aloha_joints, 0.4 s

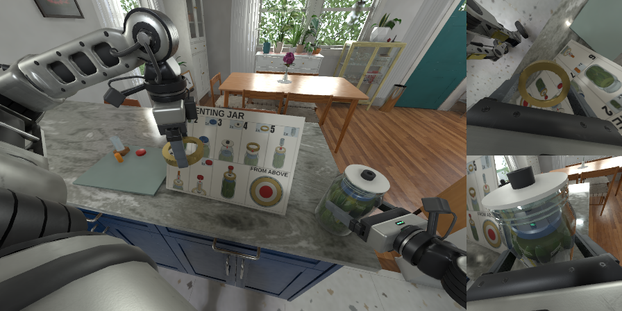R joints 73 60 -104 119 -19 -18 93, 475 -96 100, 65 67 -35, 72 -70 0, 103. L joints 109 78 -84 130 -71 106 9, 300 296 238, 0 1 -100, 72 70 1, 92. Torso joints 468. Base. Head 31 40. Camera 112 44 461, 65 40 -64, 52 -86 0
[1.900, 1.359, -1.460, 2.266, -1.237, 1.858, 0.159, 0.83, 1.277, 1.044, -1.817, 2.083, -0.329, -0.309, 1.620, 0.94, 0.468, 0.000, 0.000, 0.000, 0.545, 0.700]

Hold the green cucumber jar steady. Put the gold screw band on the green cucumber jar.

[1.958, 0.971, -1.494, 2.141, -1.162, 1.780, 0.981, 0.74, 1.275, 1.041, -1.815, 2.079, -0.332, -0.304, 1.621, 0.85, 0.468, 0.000, 0.000, 0.000, 0.544, 0.698]
